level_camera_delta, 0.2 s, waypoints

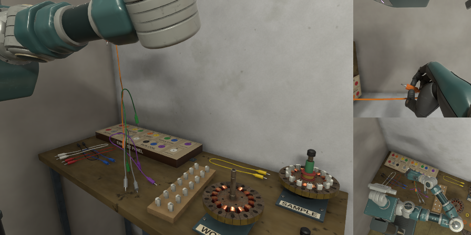R -229 -58 799, -7 57 82, -96 -27 11, 1, tips 18 34 106, 19 56 108, 7 45 63, -10 43 56, -22 42 51. Base. Camera 439, -1 28 96, 100 3 0

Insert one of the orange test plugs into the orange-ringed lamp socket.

R474514533507493506499t501510495i501491495m500500500r500500500l500499501 B499500500
